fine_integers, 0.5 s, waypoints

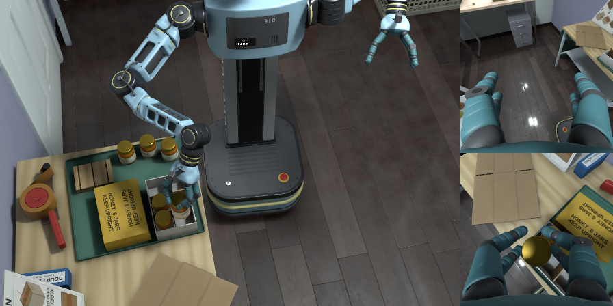R 602 -300 965, 48 -36 -80, -60 -80 0, 19, tips 19 -20 129, 19 15 128, -19 30 131, -19 -30 131. L 330 368 1184, 80 -18 -57, -25 -97 -4, 112, tips 19 66 131, 19 -66 131, -19 -66 131, -19 66 131. Base. Camera 1488 -185 2547, -55 3 -84, 10 99 -3
60248,-29973,96469,26629,-8838,8846,1905,1890,-2026,12887,1857,1499,12797,-1857,3044,13105,-1857,-2978,13072,33019,36839,118430,26900,-3756,14116,11170,1857,6612,13103,1857,-6616,13100,-1857,-6616,13100,-1857,6616,13100,0,0,0

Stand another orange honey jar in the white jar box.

60149,-29239,96418,26675,-8849,8798,1856,1894,-2008,12882,1857,1490,12803,-1857,1469,12745,-1857,-1485,12714,32993,36804,118447,26890,-3766,14137,11170,1857,6612,13103,1857,-6616,13100,-1857,-6616,13100,-1857,6616,13100,-4,1,-2
